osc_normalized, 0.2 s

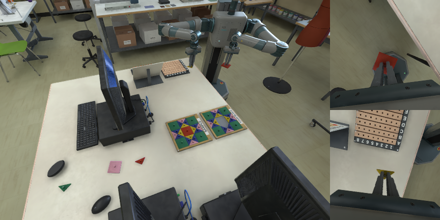R 480 -361 178, 0 0 -100, -44 90 0, 11. L 360 -2 128, -1 0 -100, -12 -99 1, 11. Base. Camera 1699 -533 959, -65 -3 -76, -6 100 0

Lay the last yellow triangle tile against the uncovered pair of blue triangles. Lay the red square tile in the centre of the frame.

[0.000, 0.000, 0.000, 0.000, 0.000, 0.000, 0.89, 0.000, 0.000, 0.000, 0.000, 0.000, 0.000, 0.89, 0.341, 0.061, -0.060]
